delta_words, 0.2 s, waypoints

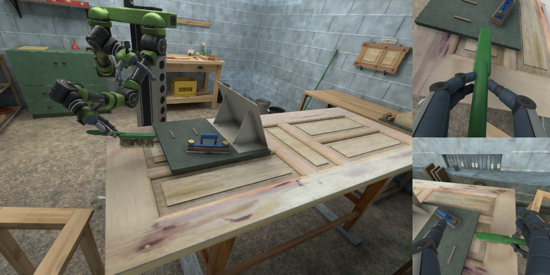R -265 219 797, 54 57 -61, -75 0 -66, 124, tips 0 -71 146, 12 70 147, -12 70 146. L -361 438 713, 60 77 24, 49 -11 -87, 16, tips 0 16 144, 12 -16 146, -12 -16 145. Base. Camera 1373, 5 51 86, 100 -10 0

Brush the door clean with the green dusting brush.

R right 1 up 2 away 3 tipaway 0 open 1i500501500m500500500 L right 1 up 2 away 2 tipaway 0 close 15t500475488i500520490m500526487 B500500493
